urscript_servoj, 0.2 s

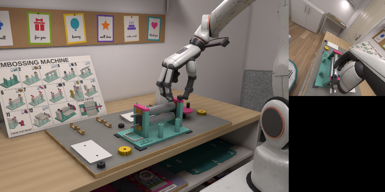R joints 26 5 110 13 90 -138, 493 -60 157, 0 3 -100, 31 95 3, 46, tips 21 32 176, 33 99 178, 9 99 177, -14 57 94, -30 56 84. Torso joints 476. Base. Camera -160 634 415, 75 -61 -27, -63 -78 2
servoj([0.4536, 0.0856, 1.9273, 0.2272, 1.5691, -2.4153])
rq_move(169)
set_thumb([0.021, 0.032, 0.176])
set_index([0.033, 0.099, 0.178])
set_middle([0.009, 0.099, 0.177])
set_ring([-0.014, 0.057, 0.094])
set_little([-0.030, 0.056, 0.084])
set_torso([0.476])
set_base([0.000, 0.000, 0.0000])

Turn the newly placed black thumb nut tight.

servoj([0.4308, 0.0581, 1.9596, 0.2439, 1.5487, -2.3945])
rq_move(171)
set_thumb([0.021, 0.034, 0.176])
set_ring([-0.014, 0.057, 0.093])
set_little([-0.030, 0.055, 0.084])
set_base([0.000, 0.000, 0.0002])
